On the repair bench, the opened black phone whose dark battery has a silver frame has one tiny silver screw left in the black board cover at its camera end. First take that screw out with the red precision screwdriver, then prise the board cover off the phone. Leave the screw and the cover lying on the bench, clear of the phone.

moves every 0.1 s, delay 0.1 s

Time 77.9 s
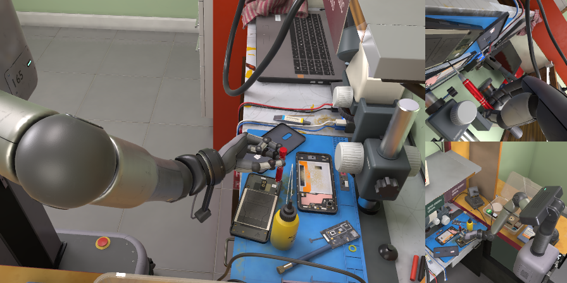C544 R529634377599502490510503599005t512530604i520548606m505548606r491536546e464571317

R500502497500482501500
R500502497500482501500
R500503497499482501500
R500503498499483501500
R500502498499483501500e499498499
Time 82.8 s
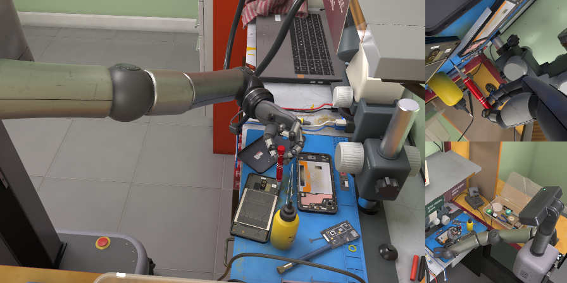C544 R530633378484502401599504484006t514529605i521548606m505547606r491536546e465598379

hold
hold
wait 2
Rt500517494
hold
hold
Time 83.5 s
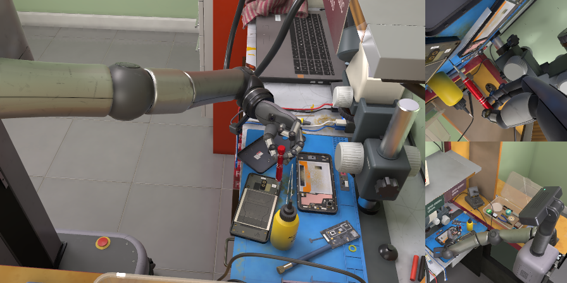C544 R530633378484503401599503484006t513529605i521548606m505547606r491536546e465598379

hold
hold
hold
R499500501500498498500
R499501501499496497500t503517493i498492497
R499501501499496497500
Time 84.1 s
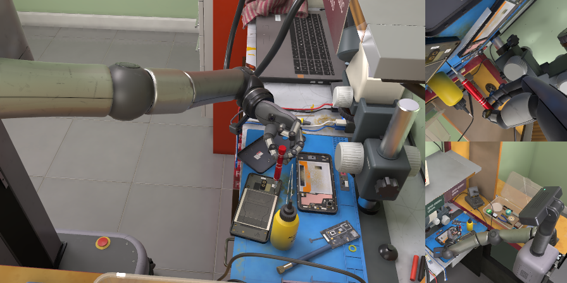C544 R530633378485503401599503485005t512529605i521548606m505547606r491536546e465598378

hold
R499501501
R499502501
hold
hold
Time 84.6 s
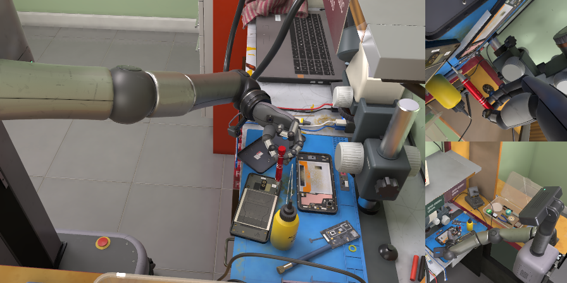C544 R530634378488502401599500488005t513530604i521548606m505547606r491536546e465598377

hold
hold
R499498500
R499496500
hold
hold
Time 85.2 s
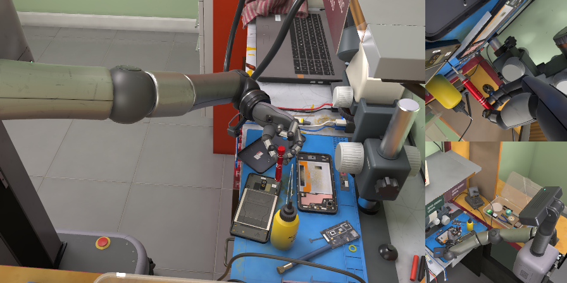C544 R530634378488502401599500488005t513530604i521548606m505547606r491536546e466597376

R499499500
hold
hold
R500500500500500501500
R500500500501500502500
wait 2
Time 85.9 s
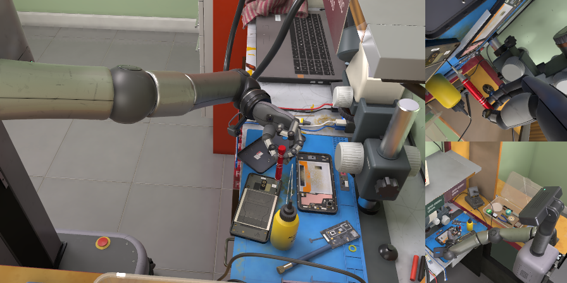C544 R530634378488503401599502488005t513530604i521548606m505547606r491536546e466597376

R499501500
hold
R499501500
hold
hold
R500502500
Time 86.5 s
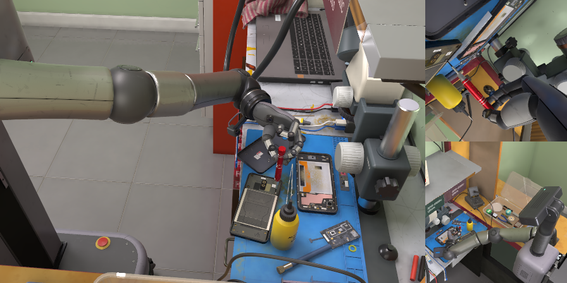C544 R530634378488503401599502488005t513530604i521548606m505547606r491536546e466597376

R500504500
R499504500500497501500
R498503501500494501500t505517494i497492497m500492496
R498503500500491501500
R498503500500488500500
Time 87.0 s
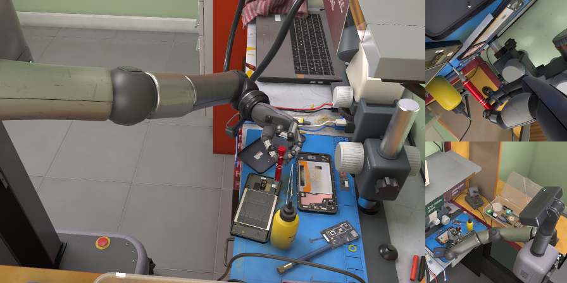C544 R530634378493502400600503493006t512529604i519548606m506547606r491536546e467597373

R497502500500486500500
R497502500501484500500
R497502499501483500500
R497502499501483501500
R496502499500483501500
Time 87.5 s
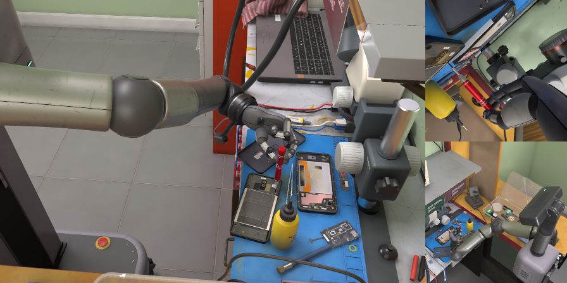C544 R530634378514503401599502514006t512529604i519548606m506547606r491536546e471592362

R496502499500483501500
R496503499500482500500e503492474
R497502499500482500500
R497503499500482500500
R497502499500483501500
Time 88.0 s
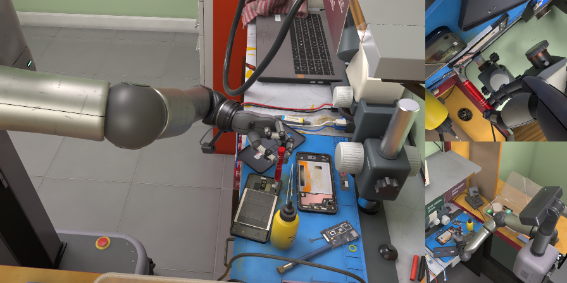C544 R530634378537502407593502537006t512529604i519548606m506547606r491536546e473588352

R497502499500483501500
R497503499500483501500
R497502499500482500500t507517493i500493497
R497503499500482500500
R497503498500482500500
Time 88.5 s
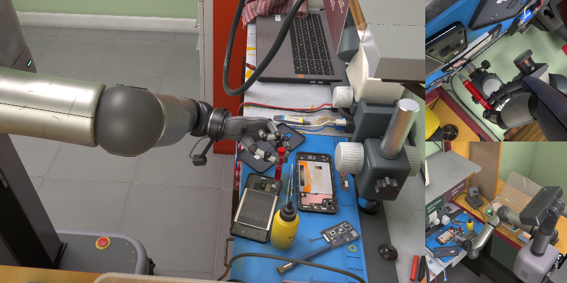C544 R529634378558502419581502558005t512530604i520548605m506547606r491536546e473582344

R498503498500483501500e498491481
R498503498500483501500
R498503498500483501500t506517494m499491495
R498503498500482501500
R497503498500482501500
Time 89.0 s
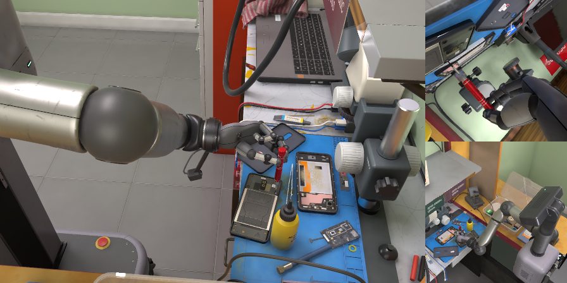C544 R529634377576502435565502576005t512529604i520548605m506547606r491536546e472578337

R497503498500482501500
R498503498500483501500
R498503498500483501500e495491484
R498503498500483501500
R498503498500482501500t507517494
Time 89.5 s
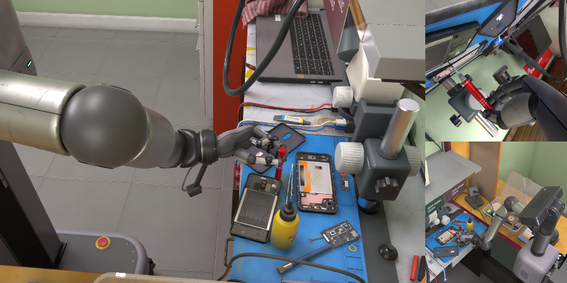C544 R529634377589502454546502589005t512529604i520548605m506547605r491536546e470573331

R498503498500482501500
R499503498500482501500
R499503498500482501500
R499503498500482501500e493494485
R499503497500482501500
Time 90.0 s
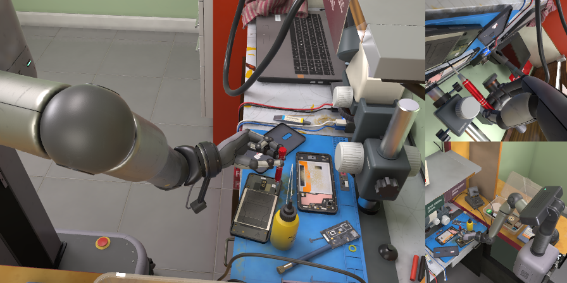C544 R529634377597502477523502597006t513529604i520548605m506547605r491536546e468569325

R499503497500483501500
R499503497500483500500
R499503497499483500500
R499503498499482501500
R500503497499482501500t508518493i498493498m498491495
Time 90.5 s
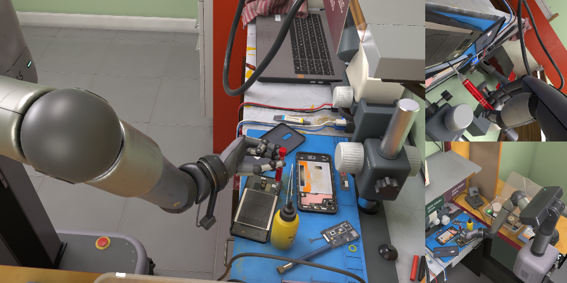C544 R529634377600501501499502600006t513529604i520548605m506547605r491536546e466566321

R500503498500482501500
R500503497500483501500
R500503498499482501500
R500503498499482501500
R500503498499482501500
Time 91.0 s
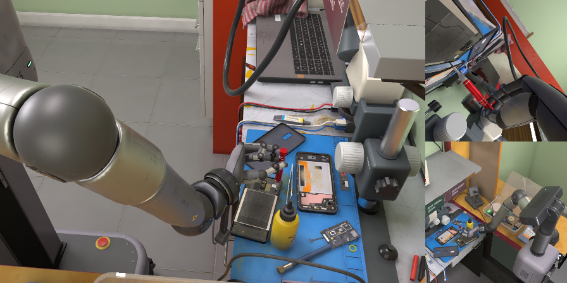C544 R529634376597501525475502597005t514529604i519548606m504547605r491536546e466565321

R500503498500483501500t505518494m500492496
R500503499500483501500
R500503499500485501500
R500502499500487500500
hold
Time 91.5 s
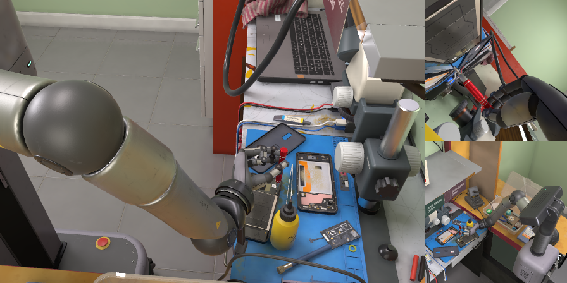C544 R529634376589502545455502589005t514530605i519548606m504548606r491536546e467566324

hold
hold
R499502501499499501500
hold
hold
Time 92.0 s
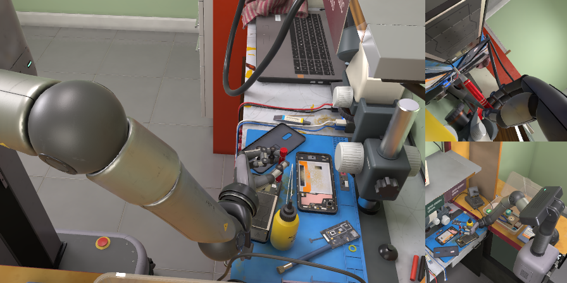C544 R529634376588502548452503588005t514530605i519548606m504548606r491536546e467566324

Rt504517493i499493498
hold
R500500501
R500499501
R500497501
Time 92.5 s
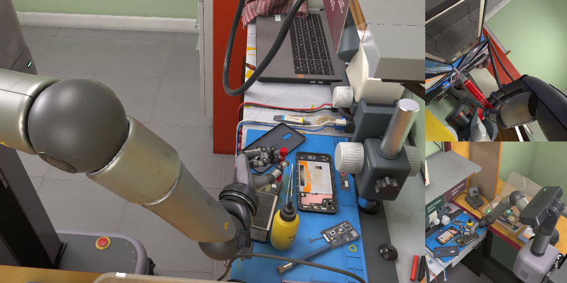C544 R529634376587502548452503587005t514530604i519548606m504548606r491536546e467566324

R499496501
R499495501
R499495502500503499500
R498497503500509500500t500516494i499491497
R498498504500515500500
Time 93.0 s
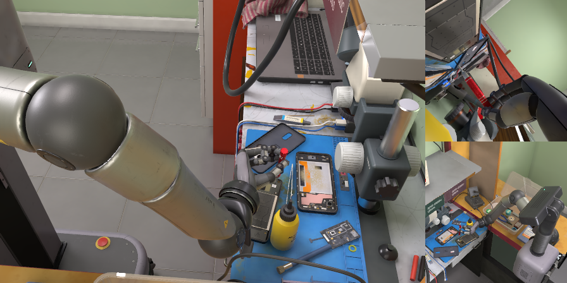C544 R529633376589502546454503589005t516530604i520549606m504547605r491536546e467564324

R498498504500520500500e493497487
R498498505500524500500
R497499505500527500500
R497499507500532500500t499516494m500493497
R498500508500536500500
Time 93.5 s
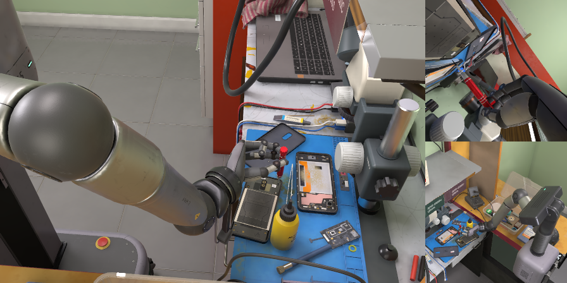C544 R529633377599502514486502599005t515530604i520549606m505547605r491536546e465564320

R499500508500541500500
R500501507499545501500
R501501507499549501500
R501502507499552502500
R502502507499553502500t499516494m500492496e515538548
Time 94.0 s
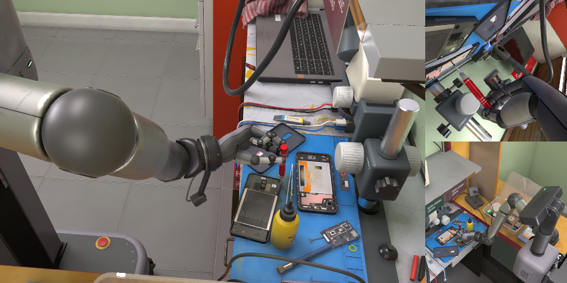C544 R530632377588502453547501588005t515530604i520549606m505547606r491536546e470572330

R502501507499553501500
R502500506500551501500
R503500505500548501500
R503500504500544501500
R503500503500539500500
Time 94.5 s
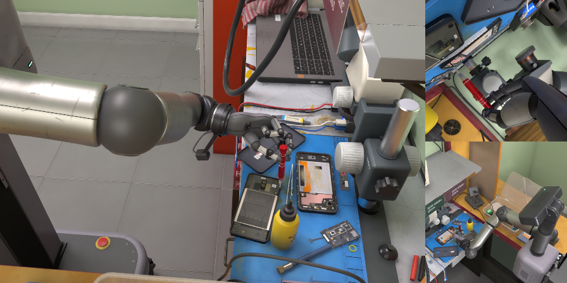C544 R530633378538502408592503538005t514530604i520549606m505547606r491536546e473586351

R503500503500534500500
R503499502500530500500
R502499501500526500500
R502499500500522500500
R501499500500517500500
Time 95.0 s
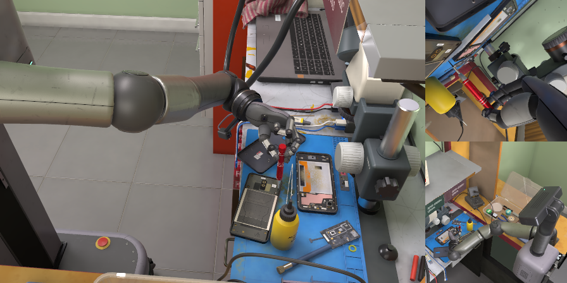C544 R530633378497502400600503497005t514530604i520549606m505547606r491536546e469594370

R500500500t498516494i499493497
R500500500
hold
hold
hold
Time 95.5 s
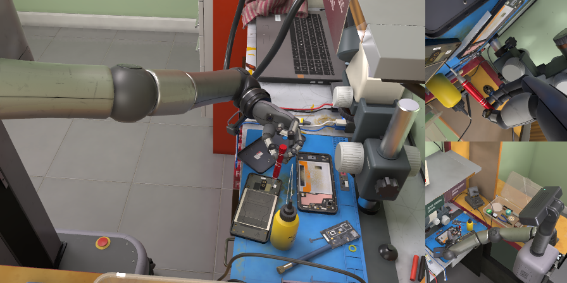C544 R530633378488502401599503488005t512530604i521548606m505548606r491536546e466597376

hold
hold
Re500496501
Re501492503
Re501490506
hold
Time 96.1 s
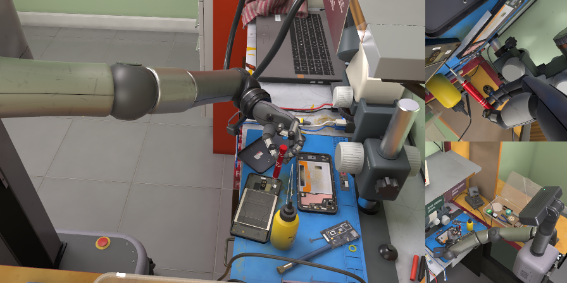C544 R530633378488502401599503488005t512530604i521548606m505548606r491536546e466595377

Rt501516494e500492505
hold
hold
R499499500
hold
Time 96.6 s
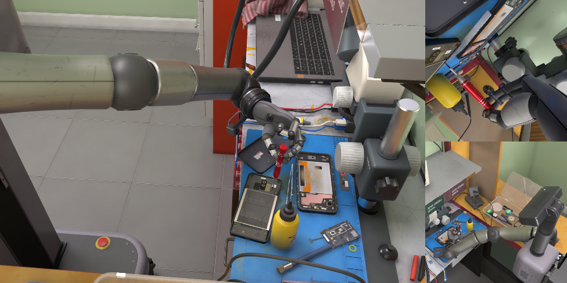C544 R530633378488502401599503488005t513530604i521548606m505548606r491536546e466593378

hold
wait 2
Re500504498
R499499500500500499500
R500500500499501497500
R500500499498501494500
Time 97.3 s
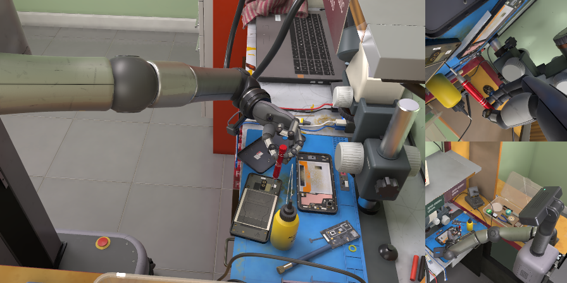C544 R530633378488502401599502488005t513530604i521548606m505548606r491536546e466594378

R500501500498501494500
hold
hold
R499499500
hold
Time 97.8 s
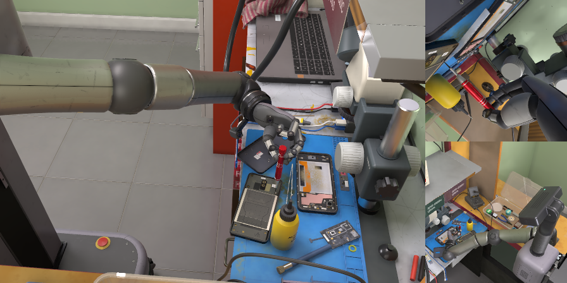C544 R530634378487501401599497487005t513530604i521548606m505548606r491536546e465596380

Rt502517494
hold
hold
Re500504497
hold
hold
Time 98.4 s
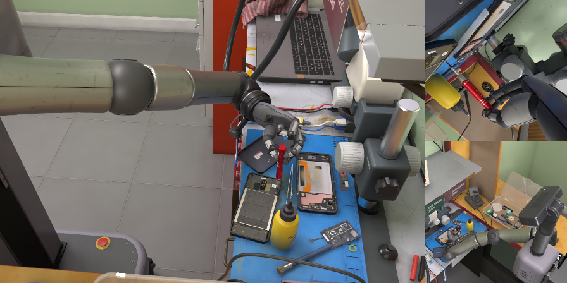C544 R530634378487501401599497487005t513530604i521548606m505548606r491536546e465597379

hold
R500500500
hold
R499501500
R499502500
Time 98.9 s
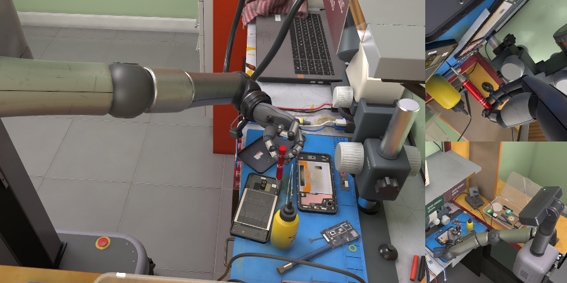C544 R530634378487501401599497487005t513530604i521548606m505548606r491536546e464598380

hold
hold
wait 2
R499497500
R499495500e502499495
Re502500495
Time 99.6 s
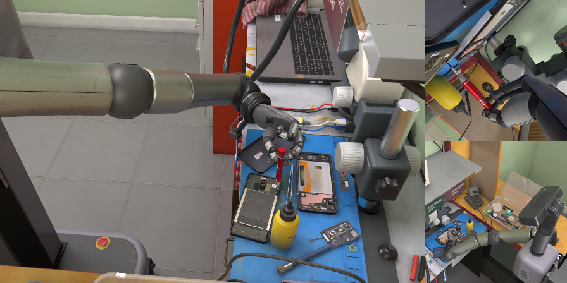C544 R530634378487501401599497487005t513530604i521548606m505548606r491536546e464598379

R499498500
hold
hold
hold
R499500501500500501500
R499500501500500503500
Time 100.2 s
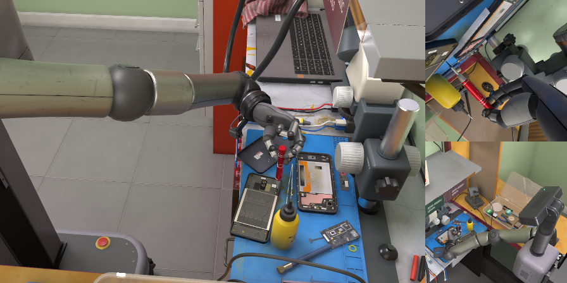C544 R530634378487501401599497487005t513530604i521548606m505548606r491536546e465598379

hold
R500500500
hold
R499501500
R499501500
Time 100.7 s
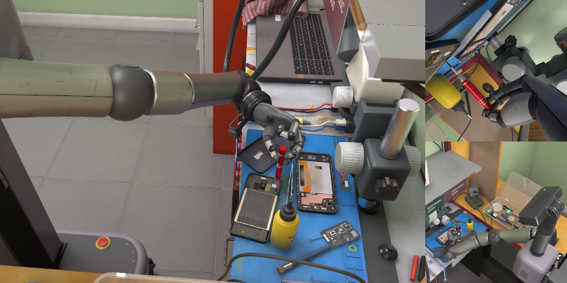C544 R530634378487501401599499487005t513530604i521548606m505548606r491536546e464598379

hold
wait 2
R499502500
R499504501501499500500
R499504501501497500500
R499503500500495500500
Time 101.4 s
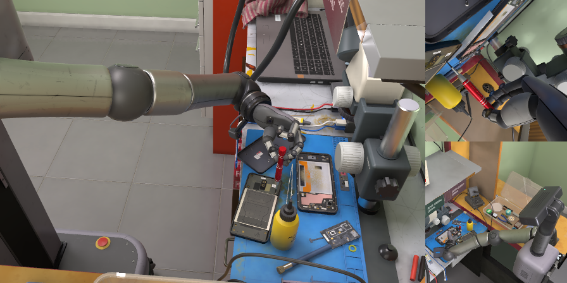C544 R530634378487501401599499487005t513530604i521548606m505548606r491536546e464598379

R499503500500491500500
R498502499500488500500
R497502499500485501500
R496502499500484501500
R496502499500483500500
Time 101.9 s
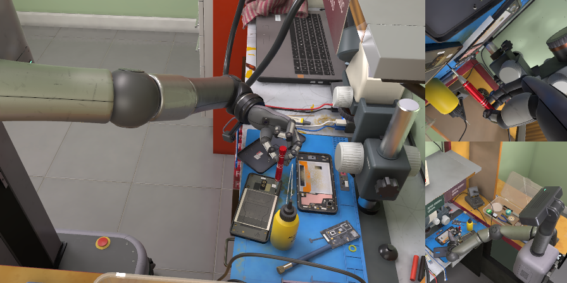C544 R530635378502501400600499502005t511530604i521548606m505548606r491536546e469594368

R496502499501483500500t504517494m499490495
R496502499501483500500
R497502499501483501500
R497502499500483501500
R497502499500483501500
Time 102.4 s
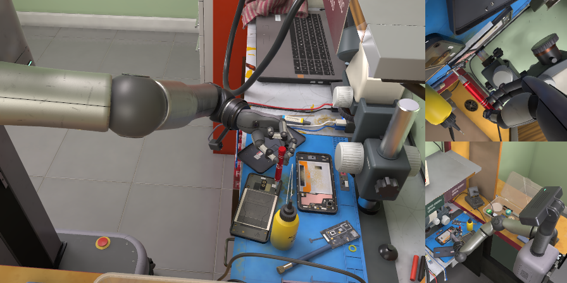C544 R530635378525501403597499525005t511530604i521548606m504548606r491536546e472588358

R496502499500483500500t505517493i498493498
R497502499500483500500e502490479
R497502498500483500500
R497502498500483501500
R497502498500482501500
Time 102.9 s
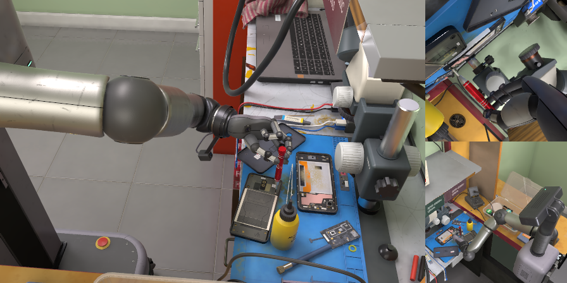C544 R530635378547501412588499547005t512530604i520548606m504548606r491536546e473584350

R497502498500482501500
R497502498500482500500
R497502499500483500500e498491480
R498502498500483500500
R498502498500483501500
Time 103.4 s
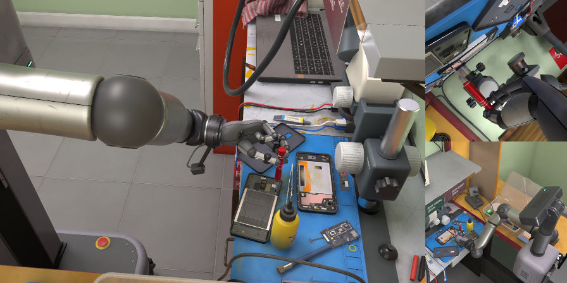C544 R529635378567501426574499567005t512530604i520548606m504548606r491536546e473579343

R498502498500482501500
R498502498500482501500
R498502498500482500500t506517494
R498502498500483500500
R498502498500483500500
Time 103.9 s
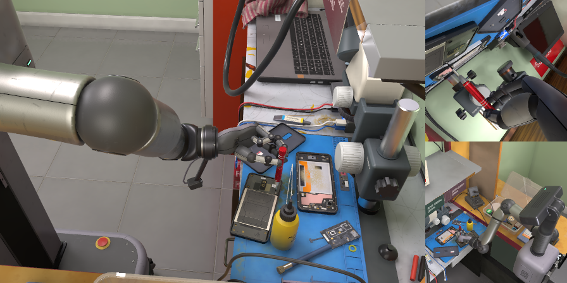C544 R529635377583501444556499583005t512530604i520548606m504548606r491536546e472574336

R498502497500483501500
R498502497500482501500
R498502497500482501500
R498502498500482500500
R499502498500483500500
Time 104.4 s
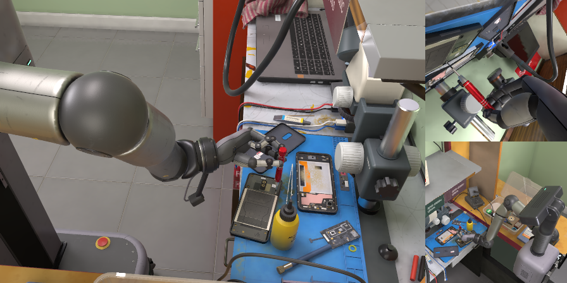C544 R529635377594501465535499594005t512530604i520548606m504548606r491536546e471569332

R499502497500483500500e495493488
R499502497500483501500
R499502497500482501500
R499502497499482501500
R500502498499482500500
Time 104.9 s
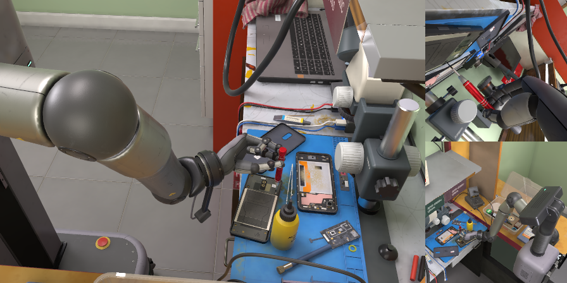C544 R529635377599500488512499599005t512530604i520548606m504548606r491536546e469566328

R500502498499483500500
R500502497500483501500
R500502497500483501500
R500502497500482501500
R500503498500482500500
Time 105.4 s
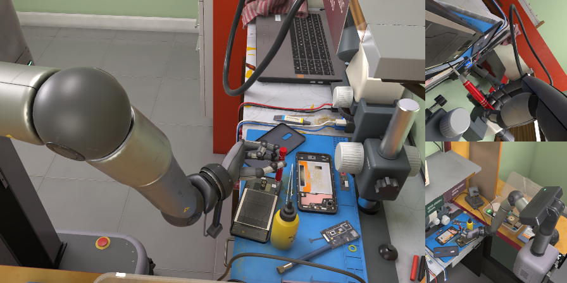C544 R529635376599500512488499599005t512530604i520548606m504548606r491536546e468564327

R500502498499482500500
R500502498499482501500
R500502498499483501500
R500502498500483501500
R500502498500485500500
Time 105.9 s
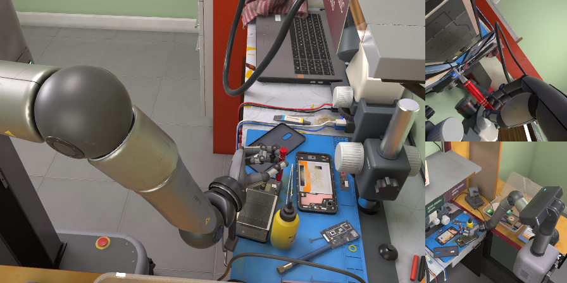C544 R529635376594500535465499594005t512530604i520548606m504548606r491536546e469565328

R500502499500487500500
hold
hold
hold
Rt506517494i498492497
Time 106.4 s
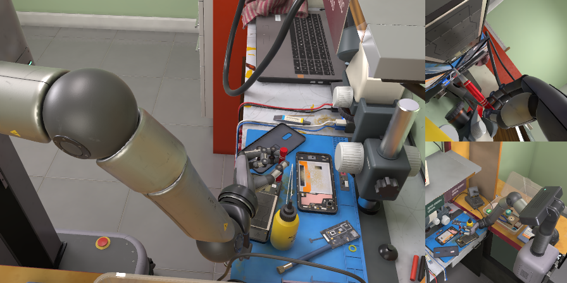C544 R529635376588500547453499588005t512530604i520548606m504548606r491536546e469566329

hold
hold
R500501501
R500499501
R499498501e498498496
R499496501
